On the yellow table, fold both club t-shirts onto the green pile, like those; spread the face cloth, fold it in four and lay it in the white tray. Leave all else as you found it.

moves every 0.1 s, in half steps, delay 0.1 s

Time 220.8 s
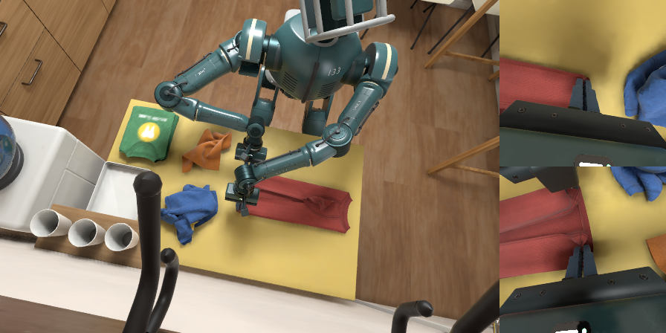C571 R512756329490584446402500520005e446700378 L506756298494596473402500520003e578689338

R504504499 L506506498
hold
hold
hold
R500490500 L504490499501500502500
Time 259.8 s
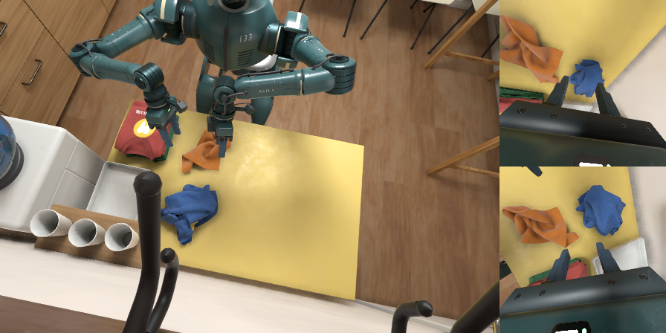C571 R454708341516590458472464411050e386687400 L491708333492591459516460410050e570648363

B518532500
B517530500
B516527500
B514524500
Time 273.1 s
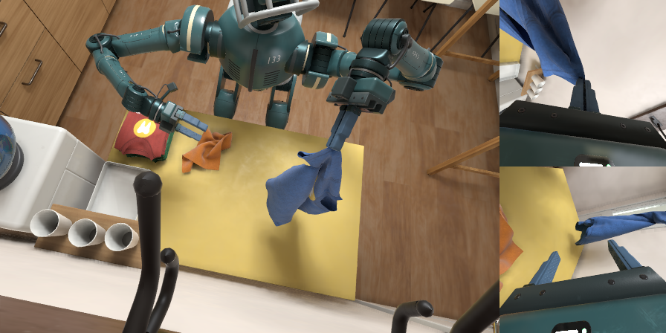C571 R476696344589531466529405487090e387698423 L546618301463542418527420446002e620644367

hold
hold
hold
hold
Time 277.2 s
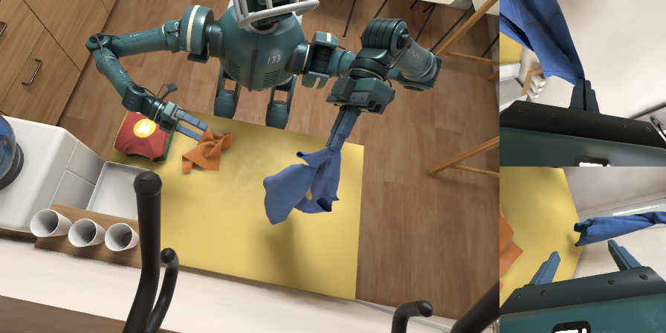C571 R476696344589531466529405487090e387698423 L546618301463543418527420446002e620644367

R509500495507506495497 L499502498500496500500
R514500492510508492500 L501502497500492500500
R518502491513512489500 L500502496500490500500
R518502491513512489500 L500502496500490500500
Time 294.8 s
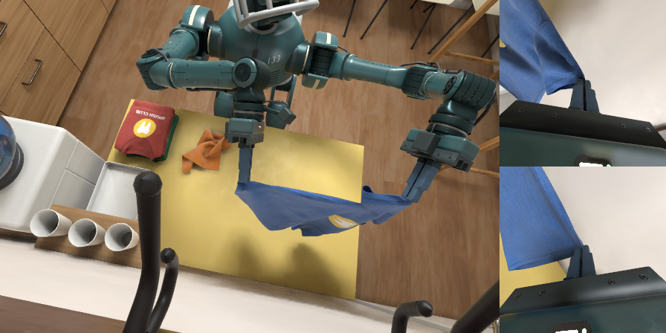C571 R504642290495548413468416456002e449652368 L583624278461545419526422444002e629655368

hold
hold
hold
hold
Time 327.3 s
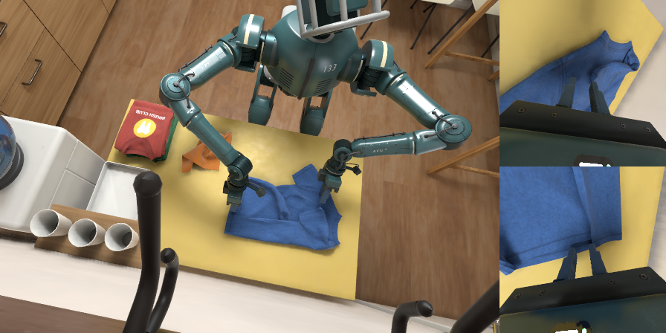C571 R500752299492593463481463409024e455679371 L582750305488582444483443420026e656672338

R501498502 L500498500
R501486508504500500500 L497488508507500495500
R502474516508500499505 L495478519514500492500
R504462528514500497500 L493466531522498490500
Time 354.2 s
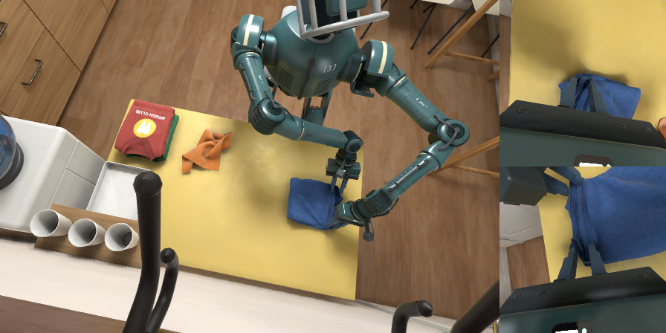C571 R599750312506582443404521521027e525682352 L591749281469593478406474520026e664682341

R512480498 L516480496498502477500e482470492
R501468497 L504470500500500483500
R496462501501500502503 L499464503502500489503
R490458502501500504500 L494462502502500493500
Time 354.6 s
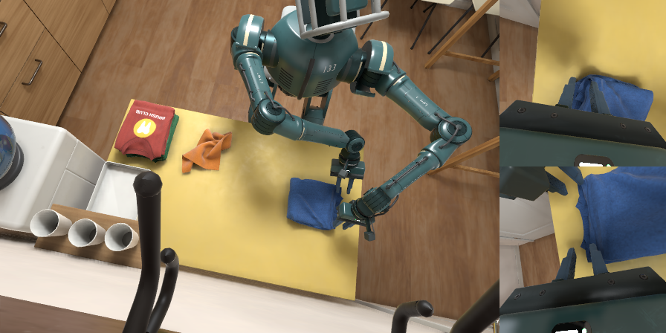C571 R601745311510582443405525520030e524679352 L594744280484596477403488520030e660677339

R487460501501500504500 L491464504500500496500
R494476500 L494478502501500497500
R499494503503500501500
hold
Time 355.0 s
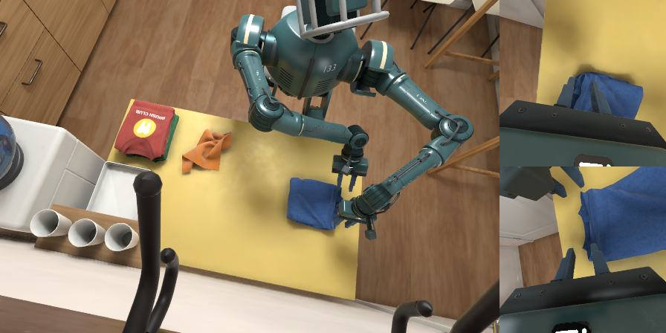C571 R599738312508582444405523520030e523676352 L593738281486597478402491520030e659675339

hold
R484496502501500502503 L482496505501500497503
R464492507504500505507 L464492512505500496507
R444488511507500506500 L444488517506502493500
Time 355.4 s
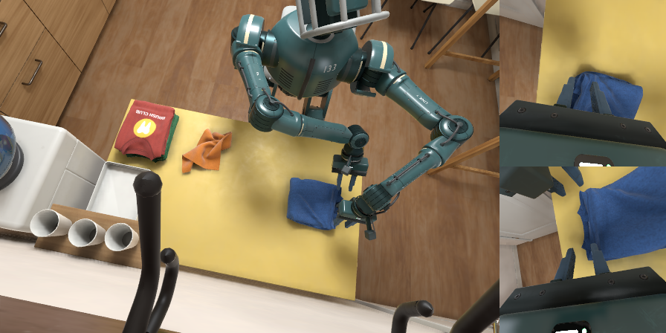C571 R598738312507583445404522520033e522676352 L592738281487597479402491520032e658674338

R430488514510498509505 L431488522510502492505e437480475
R424488514511498511500 L423488523512500491500e423478474
R423490517511500511505 L425490522511500489505
R421496517513500512500 L425494522511500489500
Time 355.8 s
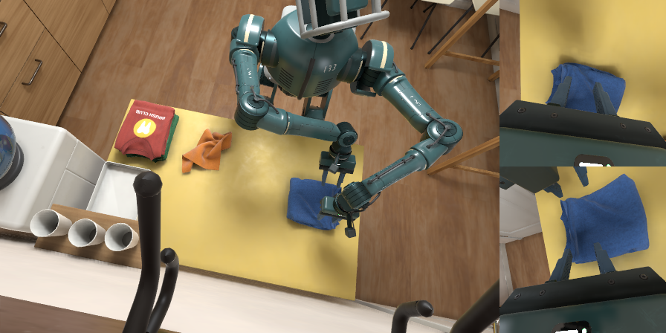C571 R584735315503587450403514520042e510672351 L577735285493599486402496520042e645671333

R419500518513498512500 L423500523512500491500
R419512518512500510500e442488510 L423512523513500495500
R424522519512500508503 L429522521512500498503
R443524513509500507500 L448524516508500499500
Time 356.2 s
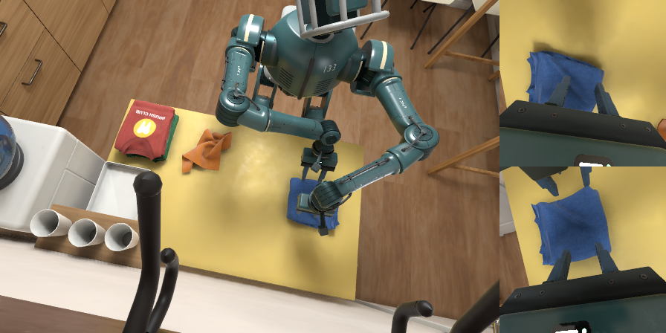C571 R566736319496591458402505521047e496669353 L560735290499600495402500520047e627671329

R463522510508500505500 L468522510506500500500e464512497
R483516506 L484514504e480504499
L494506500
R500500500 L500500500500500500500
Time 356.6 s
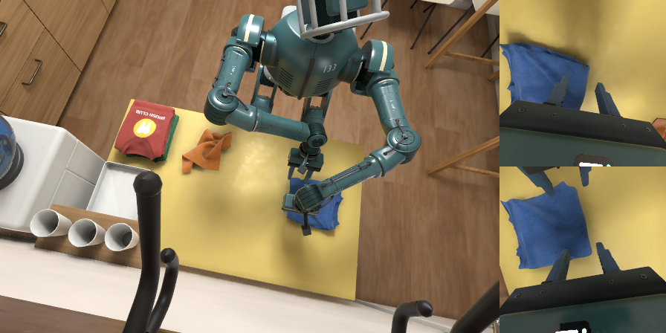C571 R557740321492593464402500520050e490671354 L552740293500600500402500520050e618674328

hold
R500500500 L500500500
R500506500 L500506500
R500512500 L502514499
R502520499 L502520499
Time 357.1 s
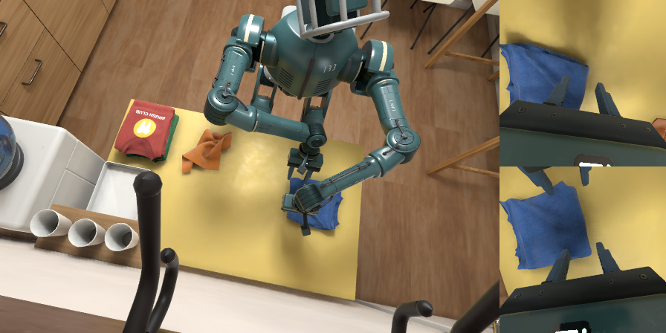C571 R557741321492593464402500520050e490671354 L552740293500600500402500520050e618675328

R502524499500500500497 L502526499500500500497
R502526499 L500528500
R502526499500500500497 L500528500
R502526499 L500528500
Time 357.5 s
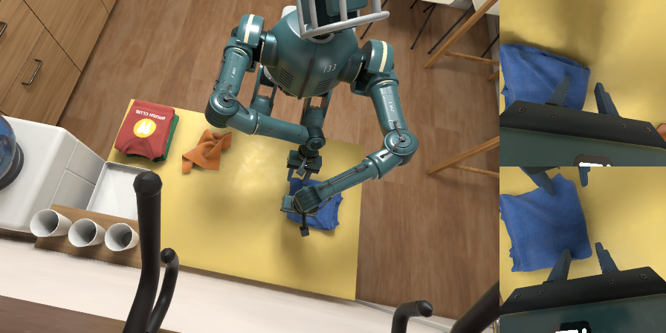C571 R557746321492593464402500520047e491674353 L552746293500600500402500520047e618677327

R500526500 L500528500
R500528500 L500528500
R500526500 L500526500e496506500
R500520500 L500522500
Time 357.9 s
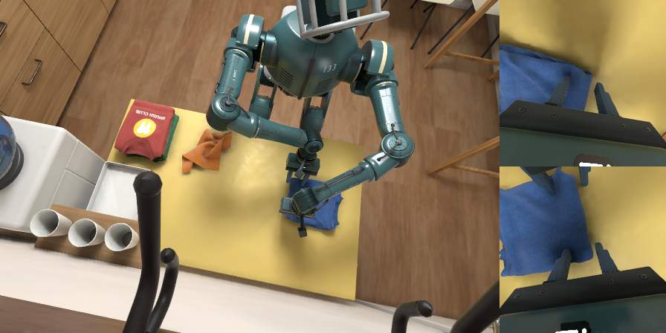C571 R557752321492593464402500521046e491677352 L552752293500600500402500520047e617681327

R500514500 L500514500
R500508500 L501510502
hold
hold
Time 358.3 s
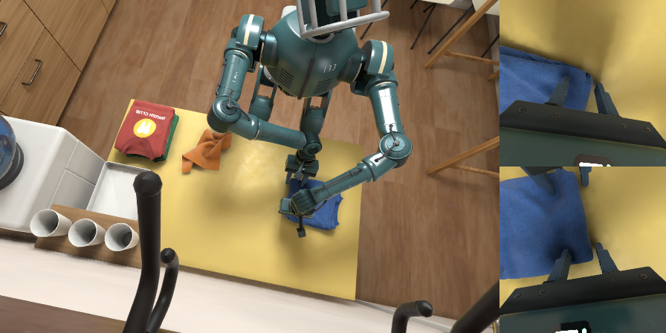C571 R557755321492593464402500520046e492679352 L552755293500600500402500520047e617682327

R500504500
hold
R500504500 L500504500
hold
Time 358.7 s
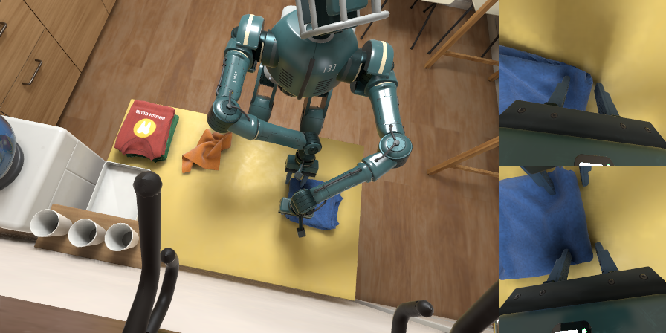C571 R557755321492593463402500520046e492679352 L552755293500600500402500520047e617682327

hold
hold
R499504498
hold
R500504500
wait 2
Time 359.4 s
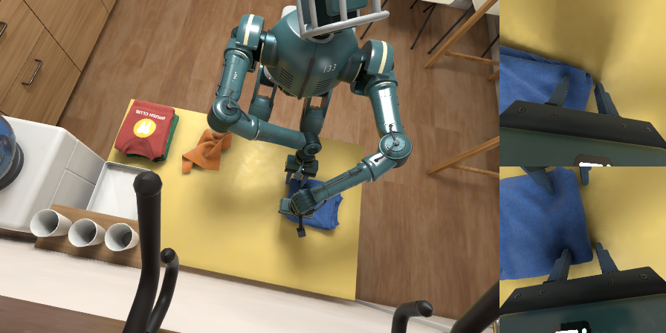C571 R557755321493593463402500520046e492680352 L552755293500600500402500520047e617682327

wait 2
R502504499500500500492 L502504499500500500491
R504504499500500500484 L504504499500500500484
R506502498 L506504500
R504502499501500502490 L506504500501500502490
R504504499
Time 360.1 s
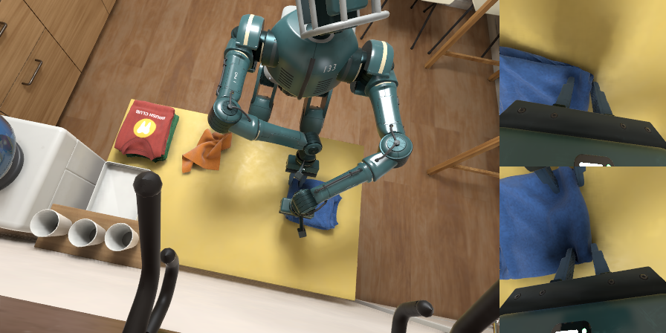C571 R559755321493593463402500520026e493680351 L553755293500600500402500520027e618681327

R506504498500500500492 L504504499500500500490
R506504498 L506504498
R506504498500500500493 L504504500502500499491
R506504498 L504504500
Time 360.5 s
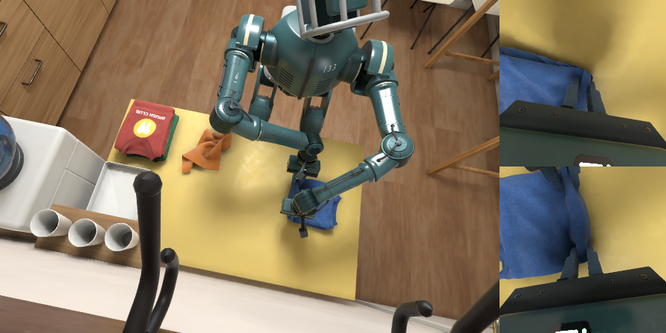C571 R559755321493593463402500520016e494680351 L554755292500600499402500520016e618681327

R506504498503500501495 L504504499501502502495
R506504500503500501495 L506504498500500500495
R506504500500500500500 L506506498500500500500
R504502499
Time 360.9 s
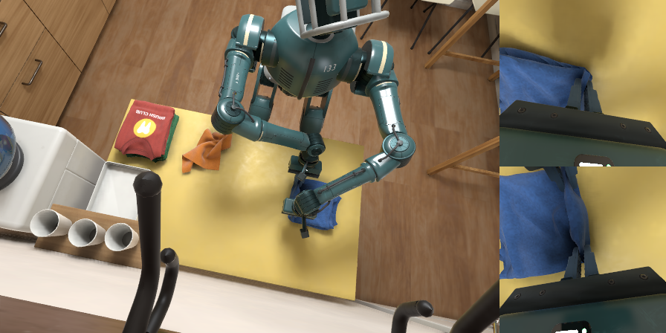C571 R561755320492593463402500521008e495680351 L555755292500600500402500521008e619681327

L502506499
hold
hold
R506490498500500494500 L507492497498500494500
R514472497498500488500 L514476497498500488500
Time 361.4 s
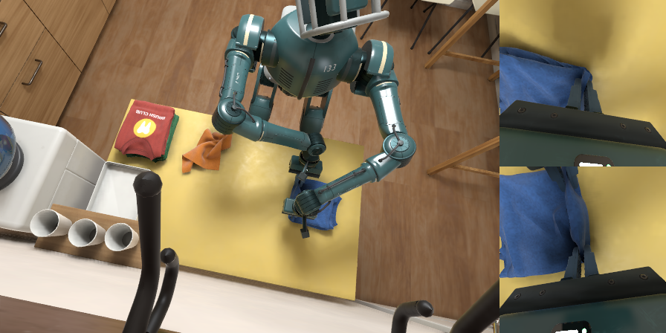C571 R561755320493593463402500520008e495680351 L555755292500600500402500521007e619681327

R521450494496500484500 L519454495496500484500
R526434494498500484500 L523434493495500482500
R528428496499500485500e496466506 L526428494497500486500e499454509
R528428494498500490500 L528428494498500490500e508454510
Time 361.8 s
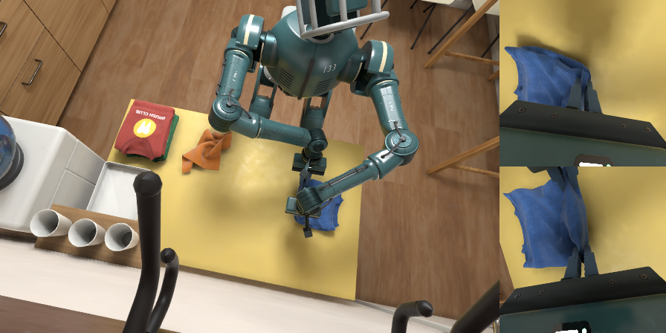C571 R566743319503592461403512521007e492675352 L560743291512599497403512521007e619673328

R529428493 L529428493e514460509
R528430494499500496500 L528428494500500496500
R524428495 L524428495
R516428498 L516428496499498498500
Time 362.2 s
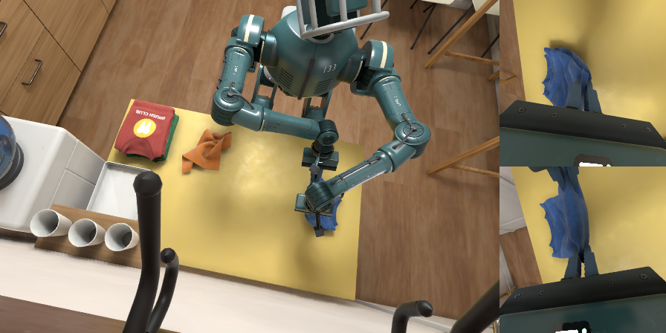C571 R571729318507592460403516520007e495669353 L565729290515599497403516521007e621667330

R506426498500494504500 L507426497500494504500
R496426500502490510500 L500426500502490510500e507466512
R488426502503490514500 L496426500502488512500
R484426502501488515500 L494426500501488515500
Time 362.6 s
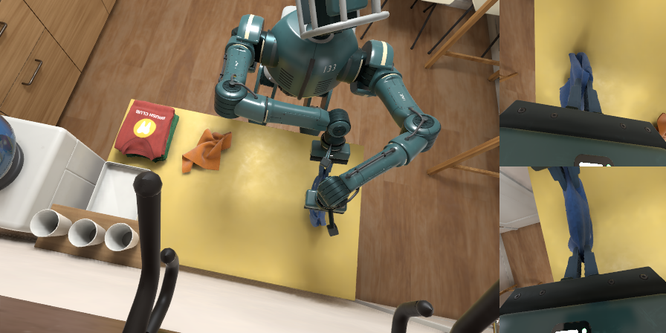C571 R573713318505592461402513517007e497662355 L567713290512599498402512517007e624660332

R479430502501486515500 L494430500501488515500
R477434500501486515500 L495434498503484514500
R478452500501482513500 L495452498501480513500
R478470500499478509500 L495472498498478507500
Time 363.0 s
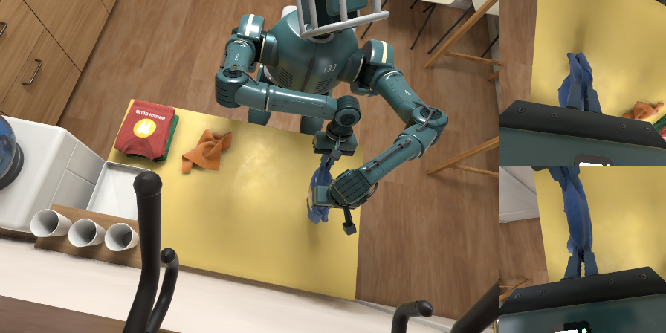C571 R569698318499593462400502507007e497654358 L566697289501600500400501507007e625656334

R476480499498474507500 L491480499498476505500e498486507
R471480496498474507500 L487480501498474505500e497484508
R464480497498474505500 L487480501498474505500e496488506
R460482496498474505500 L487482499498474507500e496490506
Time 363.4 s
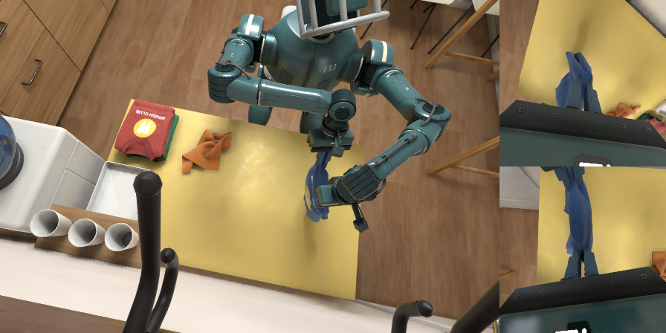C571 R563692318500592461401496488007e492653360 L564692289496600498401496489007e625653336

R457482493498474507500 L483482500498474507500
R455482494498474507500 L484482502498474505500
R452484493498476507500 L484482502498474505500
R452486493498476505500 L483484500498474507500
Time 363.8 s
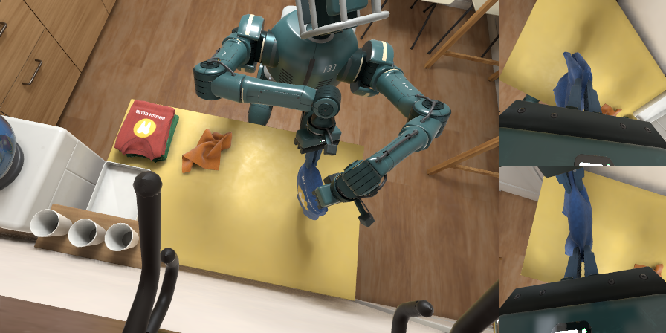C571 R552687316505592460406490467007e480654363 L561687290492600495406491467007e623650337

R454486492498474505500 L481486501498474507500
R453488490498474507500 L479488502498474507500
R453488490498474507500 L481490501498474505500
R457490489498474507500 L483492500498474505500
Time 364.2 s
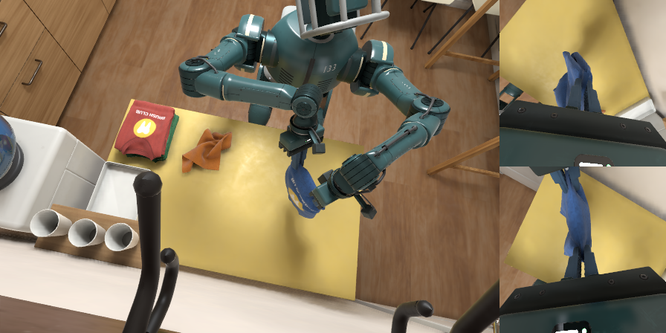C571 R543685315508591460414486452007e473655366 L557684290488599492414486452007e622649337

R461492487498474505500 L484492502498474505500e494488507
R463494486498474505500 L482494503498474505500e493486509
R463494488497474503500 L482494503497474503500
R465496488495474504500 L481496501495474504500
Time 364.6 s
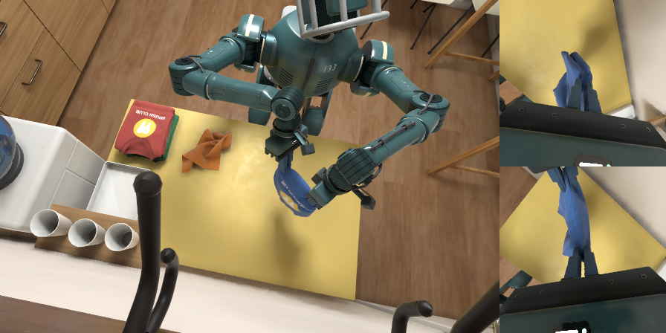C571 R534683312512591460425482436007e467658368 L553683290486598488425482436007e620647339

R466496485495476504500 L483496500494474502500
R466496483496476501500 L482496503494474502500
R466496483496474501500 L480494503495476504500
R466496483495474504500 L480496503497476503500
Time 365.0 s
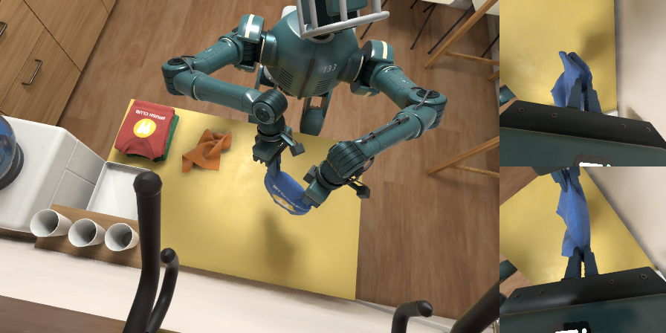C571 R527682309517590460439478424007e461662371 L549682290487598482440478423007e618645340

R466496483495474504500 L482496503497474503500
R467496481494474502500 L480496503494474502500
R467498481494474502500 L480498503494474502500e479486512
R467498481495474504500 L478498504495474504500e477486513
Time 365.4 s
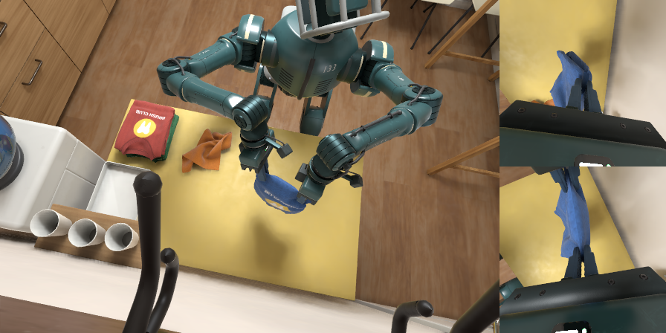C571 R518681304524589461458474413007e457666372 L544681291490596476458473413007e613643342

R469496480495474504500 L479496506495474504500e478490510
R471498479497476503500 L481498505496476501500e478492509
R474500482497480503500 L484498504496480501500
R482500487496486501500 L488500502496484501500
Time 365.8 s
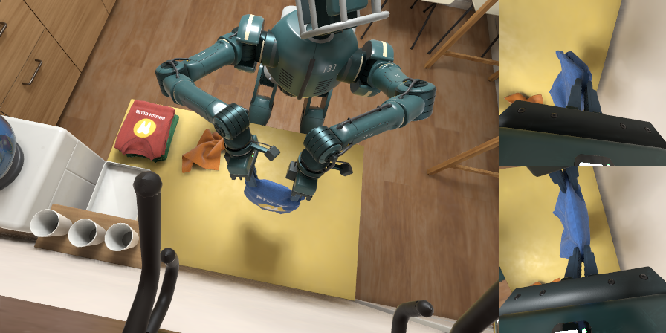C571 R511681299529588464475470408007e456668372 L539681292493595471475470408007e608641344

R492500495498492501500 L494500502
L498500501
hold
hold
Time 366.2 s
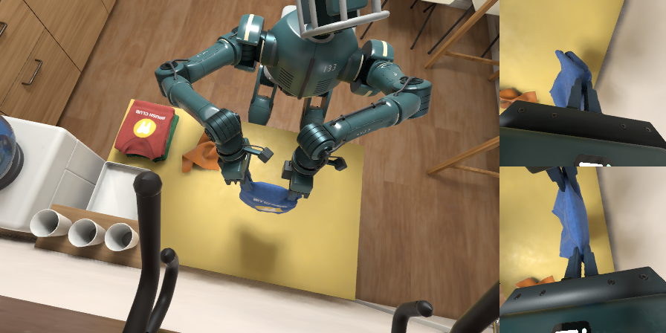C571 R510681298531588464480469407007e456668372 L538681293494595469480469407007e607640345

hold
hold
hold
hold
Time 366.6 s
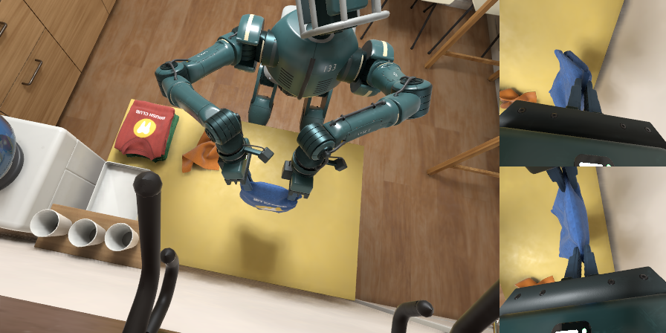C571 R510681298531588464480469407007e456668372 L538681293494595469480469407007e607640345

B500499500
B499497500
B498494500
B496491500
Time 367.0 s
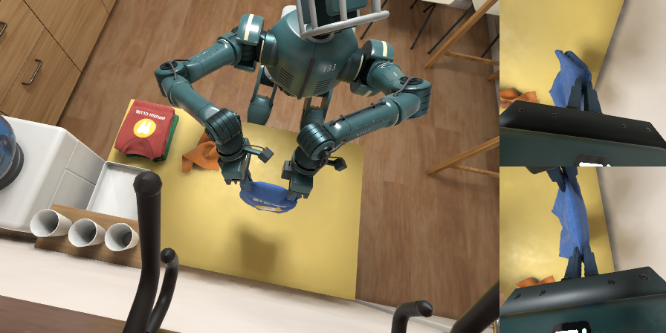C571 R509681299531588464480469407007e455668373 L537681293494595469480469407007e606640345

B495488500
B495486500
B494484500
B493481500
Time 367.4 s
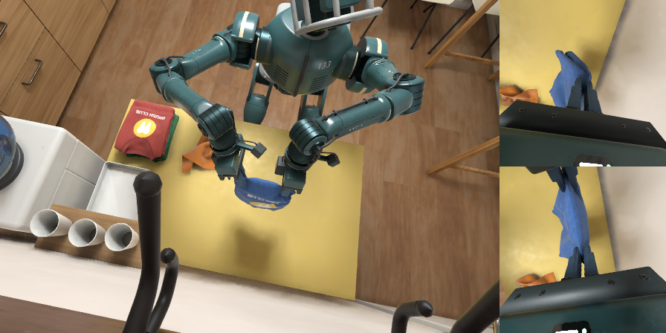C571 R504681302531588464480469407007e449668376 L532681296494595469480469407007e601640349

B492478500
B491476500
R500500500 B491474500
B490472500
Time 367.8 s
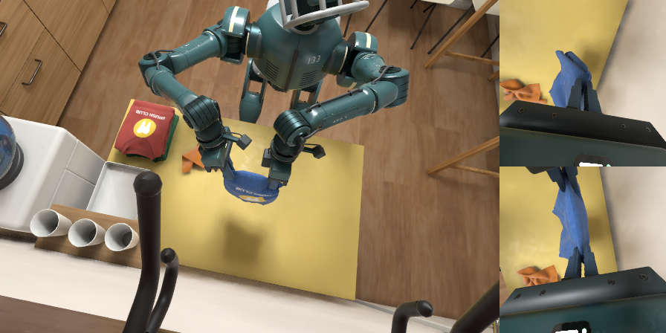C571 R496681307531588464480469407007e442668381 L525681301494595469480469407007e594640353

B489470500
B488468500
B488466501
B487466501
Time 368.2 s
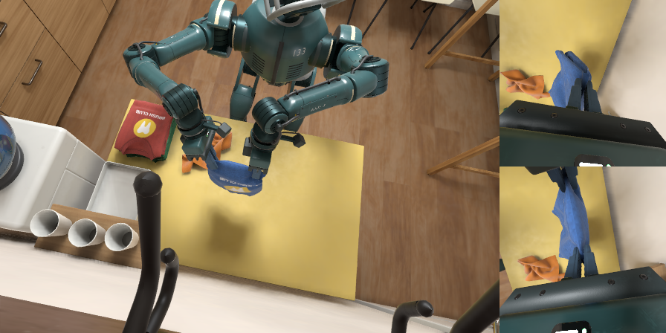C571 R484681314531588464480469407007e431668388 L513681308494595469480469407007e582640360

B487465500
B486463500
B486462500
B486461500
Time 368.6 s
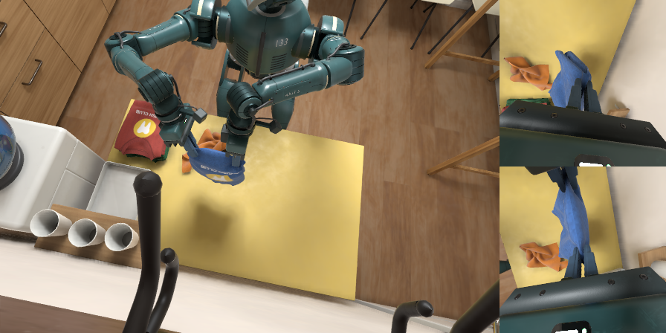C571 R468681324531588464480469407007e413668399 L497681318494595469480469407007e564640372

B486461500
B486461500
B486461500
B486461500
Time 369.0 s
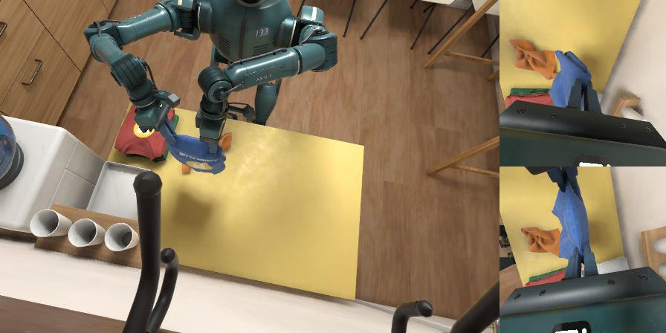C571 R453681334531588464480469407007e397668409 L481681328494595469480469407007e548640381

B485462500
B485462500
B486462500
B487463501
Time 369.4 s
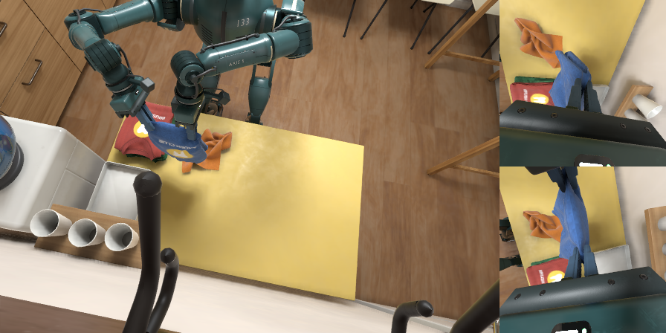C571 R437681344531588464480469407007e381668418 L466681338494595469480469407007e533640391

B487465501
B488466500
B488468500
B489469500
